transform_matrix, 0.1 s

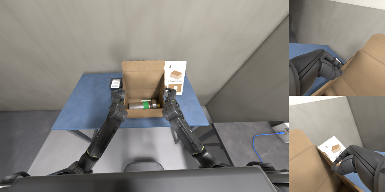R 546 -149 254, 83 43 -36, 46 -89 1, 0, tips 13 31 104, 14 45 105, 5 38 53, -8 34 48, -18 34 43. L 545 122 254, 83 -43 -36, -46 -89 0, 2, tips 15 -29 104, 21 -44 106, 5 -43 105, -8 -34 49, -18 -34 44. Base. Head -2 51. Camera 130 -2 714, 62 -2 -78, -4 -100 0
right matrix: 0.317 0.461 0.829 0.546 0.171 -0.887 0.428 -0.149 0.933 0.006 -0.361 0.254; gripper: 0.000; thumb: 0.013 0.031 0.104; index: 0.014 0.045 0.105; middle: 0.005 0.038 0.053; ring: -0.008 0.034 0.048; little: -0.018 0.034 0.043
left matrix: 0.317 -0.462 0.828 0.545 -0.166 -0.887 -0.431 0.122 0.934 -0.001 -0.358 0.254; gripper: 0.002; thumb: 0.015 -0.029 0.104; index: 0.021 -0.044 0.106; middle: 0.005 -0.043 0.105; ring: -0.008 -0.034 0.049; little: -0.018 -0.034 0.044
base: 0.000 0.000 0.000
head: -0.036 0.895

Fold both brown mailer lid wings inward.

right matrix: 0.314 0.466 0.827 0.544 0.167 -0.885 0.435 -0.145 0.935 0.001 -0.356 0.254; thumb: 0.016 0.047 0.098; index: 0.016 0.030 0.099; ring: -0.009 0.035 0.047; little: -0.018 0.035 0.043
left matrix: 0.314 -0.467 0.827 0.544 -0.169 -0.884 -0.435 0.118 0.934 -0.003 -0.357 0.255; gripper: 0.000; thumb: 0.013 -0.044 0.099; index: 0.018 -0.034 0.102; middle: 0.005 -0.039 0.103; ring: -0.008 -0.035 0.047
head: -0.034 0.894
